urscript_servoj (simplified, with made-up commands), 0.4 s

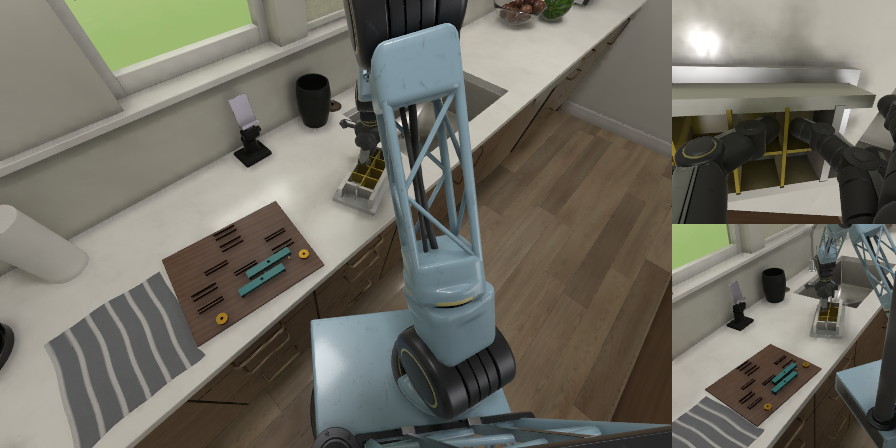R joints -19 35 -22 106 11 31 24, 752 -6 977, 18 -11 -98, 83 -51 21, 8, tips 0 -16 174, 30 98 174, 0 15 178, -30 100 174. Torso joints 537. Camera 11 196 1676, 55 -6 -83, -11 -99 0
servoj([-0.3323, 0.6131, -0.3832, 1.8550, 0.1984, 0.5344, 0.4225])
rq_move(241)
set_thumb([0.000, -0.016, 0.174])
set_index([0.030, 0.098, 0.174])
set_middle([0.000, 0.015, 0.178])
set_ring([-0.030, 0.100, 0.174])
set_torso([0.537])

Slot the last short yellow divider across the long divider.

servoj([-0.3433, 0.5902, -0.3954, 1.8550, 0.1874, 0.5547, 0.4299])
rq_move(232)
set_thumb([0.000, -0.022, 0.176])
set_middle([0.000, 0.016, 0.178])
